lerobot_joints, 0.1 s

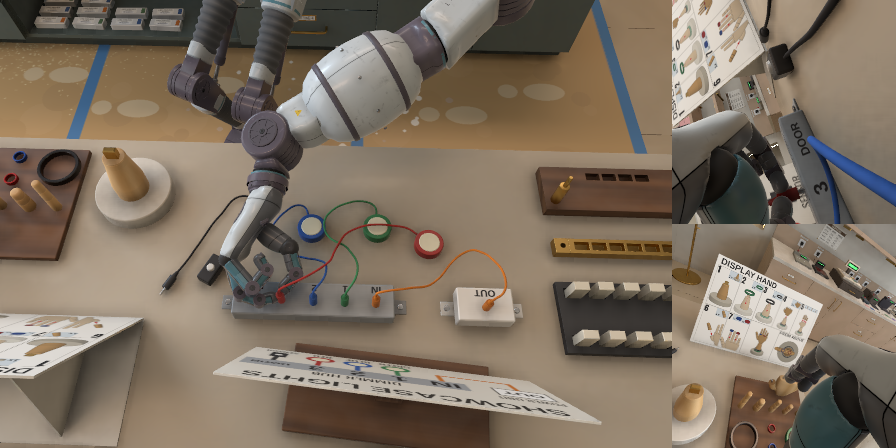R joints 153 26 -81 118 84 -99 91, 596 72 322, 0 0 -100, 100 0 0, 119, tips 21 -14 152, 30 130 154, 6 130 155. L joints -30 99 47 121 -4 -57 24, 752 553 57, 51 81 -29, -84 54 1, 0, tips 24 -42 133, 28 -68 136, 9 -56 78. Torso joints 269. Camera 975 750 820, -44 -20 -88, -42 91 0
{"right_j1.pos": 152.9, "right_j2.pos": 25.7, "right_j3.pos": -80.5, "right_j4.pos": 118.4, "right_j5.pos": 83.7, "right_j6.pos": -98.7, "right_j7.pos": 91.5, "right_grip.pos": 100, "right_thumb_x.pos": 21.3, "right_thumb_y.pos": -13.5, "right_thumb_z.pos": 151.9, "right_index_x.pos": 30.0, "right_index_y.pos": 129.6, "right_index_z.pos": 153.6, "right_middle_x.pos": 5.7, "right_middle_y.pos": 130.3, "right_middle_z.pos": 154.5, "left_j1.pos": -30.3, "left_j2.pos": 99.1, "left_j3.pos": 46.7, "left_j4.pos": 120.8, "left_j5.pos": -3.5, "left_j6.pos": -56.9, "left_j7.pos": 24.1, "left_grip.pos": 0, "left_thumb_x.pos": 24.4, "left_thumb_y.pos": -42.2, "left_thumb_z.pos": 133.0, "left_index_x.pos": 28.0, "left_index_y.pos": -67.7, "left_index_z.pos": 136.2, "left_middle_x.pos": 8.9, "left_middle_y.pos": -56.1, "left_middle_z.pos": 78.4, "t1.pos": 269.3}

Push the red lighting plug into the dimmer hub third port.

{"right_j1.pos": 152.9, "right_j2.pos": 25.6, "right_j3.pos": -80.5, "right_j4.pos": 118.3, "right_j5.pos": 83.7, "right_j6.pos": -98.8, "right_j7.pos": 91.5, "right_grip.pos": 100, "right_thumb_x.pos": 21.2, "right_thumb_y.pos": -13.5, "right_thumb_z.pos": 151.9, "right_index_x.pos": 30.0, "right_index_y.pos": 129.5, "right_index_z.pos": 153.6, "right_middle_x.pos": 5.7, "right_middle_y.pos": 130.2, "right_middle_z.pos": 154.5, "left_j1.pos": -30.4, "left_j2.pos": 99.2, "left_j3.pos": 46.6, "left_j4.pos": 120.8, "left_j5.pos": -3.7, "left_j6.pos": -56.9, "left_j7.pos": 24.3, "left_grip.pos": 0, "left_thumb_x.pos": 28.4, "left_thumb_y.pos": -59.2, "left_thumb_z.pos": 125.0, "left_index_x.pos": 31.0, "left_index_y.pos": -51.7, "left_index_z.pos": 126.2, "left_middle_x.pos": 9.0, "left_middle_y.pos": -55.9, "left_middle_z.pos": 77.8, "t1.pos": 269.1}
